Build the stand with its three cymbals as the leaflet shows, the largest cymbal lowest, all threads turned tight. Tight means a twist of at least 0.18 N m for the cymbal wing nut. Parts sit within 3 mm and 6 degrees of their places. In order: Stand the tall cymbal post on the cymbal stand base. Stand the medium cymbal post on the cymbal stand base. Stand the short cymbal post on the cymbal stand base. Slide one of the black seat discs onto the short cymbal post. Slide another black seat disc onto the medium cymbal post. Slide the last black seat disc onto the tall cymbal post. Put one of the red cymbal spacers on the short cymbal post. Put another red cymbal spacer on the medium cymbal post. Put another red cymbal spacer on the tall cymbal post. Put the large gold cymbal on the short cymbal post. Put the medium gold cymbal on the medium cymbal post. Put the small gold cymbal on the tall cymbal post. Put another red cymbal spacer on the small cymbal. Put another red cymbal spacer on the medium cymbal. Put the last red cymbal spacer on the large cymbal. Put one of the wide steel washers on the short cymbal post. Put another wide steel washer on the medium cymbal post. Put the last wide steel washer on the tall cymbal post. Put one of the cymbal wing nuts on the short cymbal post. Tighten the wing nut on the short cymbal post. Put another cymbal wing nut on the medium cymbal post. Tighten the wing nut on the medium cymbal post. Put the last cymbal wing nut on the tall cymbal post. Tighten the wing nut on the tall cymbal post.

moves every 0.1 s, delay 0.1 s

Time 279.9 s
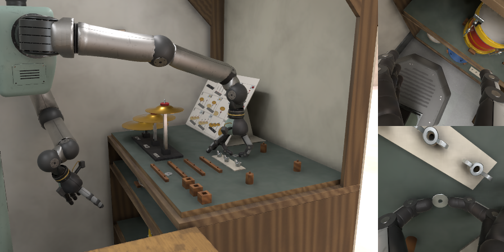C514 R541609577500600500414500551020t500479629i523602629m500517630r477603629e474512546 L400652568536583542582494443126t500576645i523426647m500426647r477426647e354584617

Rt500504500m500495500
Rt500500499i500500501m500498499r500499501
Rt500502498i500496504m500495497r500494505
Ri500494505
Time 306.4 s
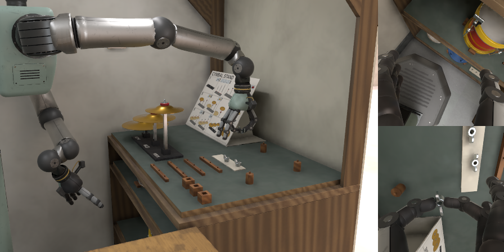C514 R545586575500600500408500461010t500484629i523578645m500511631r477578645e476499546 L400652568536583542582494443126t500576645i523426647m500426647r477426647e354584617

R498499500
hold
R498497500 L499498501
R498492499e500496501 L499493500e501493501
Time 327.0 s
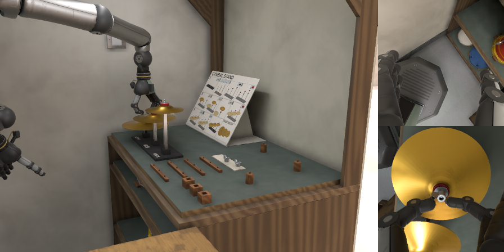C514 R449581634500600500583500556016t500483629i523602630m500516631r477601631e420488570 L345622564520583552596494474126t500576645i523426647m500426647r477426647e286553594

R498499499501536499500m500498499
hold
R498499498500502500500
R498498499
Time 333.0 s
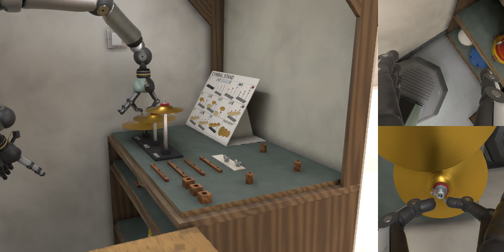C514 R449580633500600500413500451014t500483629i523602630m500515630r477601630e422471571 L345622564520583552596494474126t500576645i523426647m500426647r477426647e286553594

R499504500500525499500
R498502499500548499500
R498500499500557499500
R499499499500559499500
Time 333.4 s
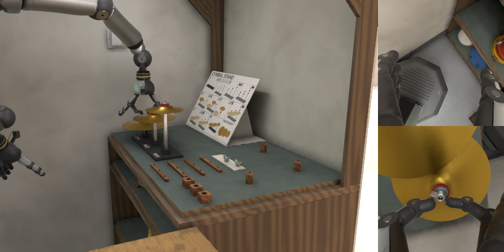C514 R449581634500600500400500505015t500483629i523602630m500516630r477601630e422476571 L345622564520583552596494474126t500576645i523426647m500426647r477426647e286553594

R498499498500561499500
R498499498501561499500t500500501
R498499498500559500500
R498499499500559500500
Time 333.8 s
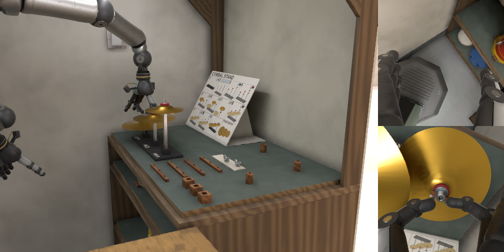C514 R449581634500600500443500582016t500483629i523602630m500516630r477601630e422482570 L345622564520583552596494474126t500576645i523426647m500426647r477426647e286553594

R498499499500560499500m500499500e496508503
R498499499500560499500
R498499499500559499500
R498499499501560499500m500499500
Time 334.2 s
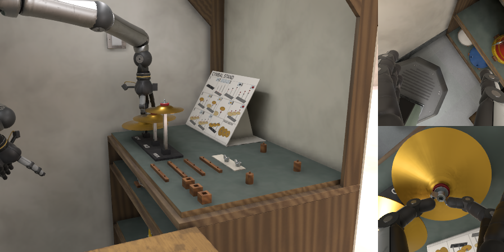C514 R449581634500600500529500596016t500482630i523602630m500516631r477601630e421486570 L345622564520583552596494474126t500576645i523426647m500426647r477426647e286553594

R498499499501559499500t500501499
R498499499500560499500
R498499499500558500500
R497499499500538500500
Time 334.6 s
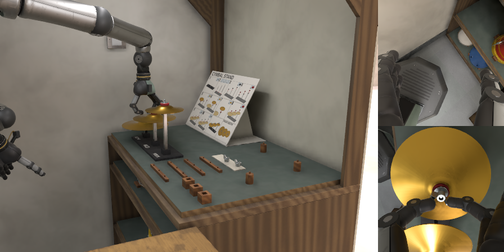C514 R449581634500600500592500540016t500483629i523602630m500516631r477601630e420489570 L345622564520583552596494474126t500576645i523426647m500426647r477426647e286553594

R498499499500515500500
Rm500498500
hold
R498498499500497499500
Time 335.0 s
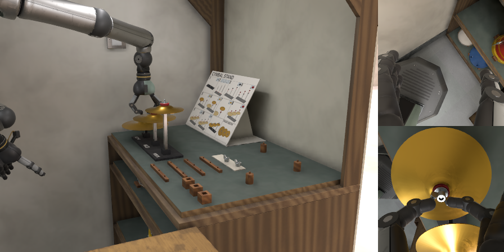C514 R449581634499600500596501527015t500483629i523602630m500516631r477601630e420490570 L345622564520583552596494474126t500576645i523426647m500426647r477426647e286553594

R498495499500477500500m500498499
R498493499500454500500e503489500
R499491499500443500500m500500499e504486500
R498492499500441501500m500501500e502486501
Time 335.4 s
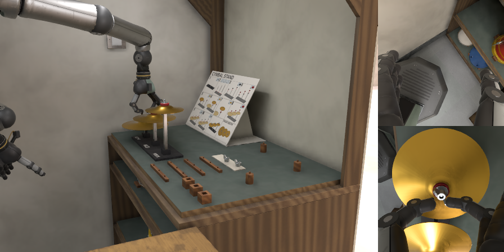C514 R449579634500600500566500575013t500483629i523602630m500514630r477601630e422486569 L345622564520583552596494474126t500576645i523426647m500426647r477426647e286553594

R498495499500441501500
R498497499500441501500
R498498499500440500500
R498499500500440500500
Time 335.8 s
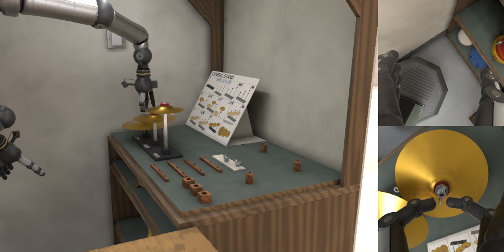C514 R449578634500600500483500599014t500483629i523602630m500515630r477601630e423481569 L345622564520583552596494474126t500576645i523426647m500426647r477426647e286553594

R499499499500440500500
R498499499500440501500
R499498499500440500500
R498498500500440500500e497487505
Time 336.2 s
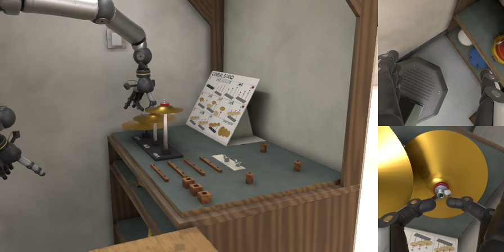C514 R449578634500600500413500549014t500483629i523602630m500515630r477601630e423477569 L345622564520583552596494474126t500576645i523426647m500426647r477426647e286553594

R498498500500440500500
R498499499500441500500
R498503499500446500500
R499507500500455500500
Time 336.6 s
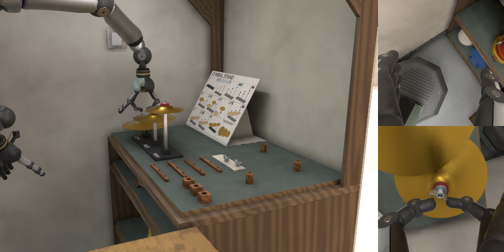C514 R449578634500600500406500465014t500483629i523602630m500515630r477601630e423472570 L345622564520583552596494474126t500576645i523426647m500426647r477426647e286553594

R499507500500488500500
R498504500500524500500
R498501499500547499500
R499500498500557499500
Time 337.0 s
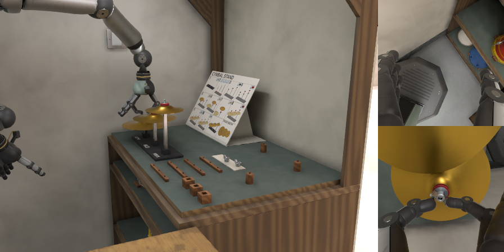C514 R449581634500600500401500484014t500483629i523602630m500515630r477601630e422475571 L345622564520583552596494474126t500576645i523426647m500426647r477426647e286553594

R499499498500560500500
R498499498500561500500t500499500
R498499499500559499500
R498499499500559499500
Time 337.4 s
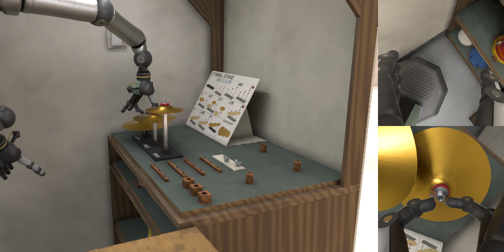C514 R449581634500600500426500567015t500483629i523602630m500516631r477601630e422481570 L345622564520583552596494474126t500576645i523426647m500426647r477426647e286553594

R498499499500560499500
R498499499500560499500
R498499499500560500500
R498499499500559500500
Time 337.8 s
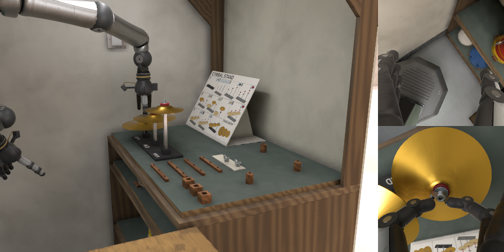C514 R449581634500600500506500600016t500482629i523602630m500516631r477601630e421486570 L345622564520583552596494474126t500576645i523426647m500426647r477426647e286553594

R498499499500560499500
R497499499500561499500t500501501
R498499499501561499500
R498499499500558499500
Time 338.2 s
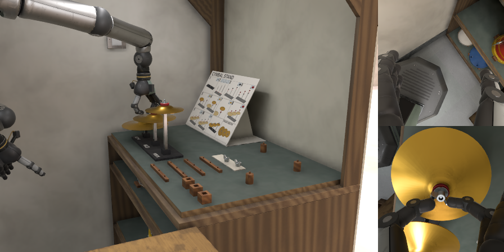C514 R449581634500600500582500557016t500483629i523602630m500516631r477601630e420490570 L345622564520583552596494474126t500576645i523426647m500426647r477426647e286553594

R498499499500537499500t500501500
R497499499
R498499498500502500500m500498500
hold
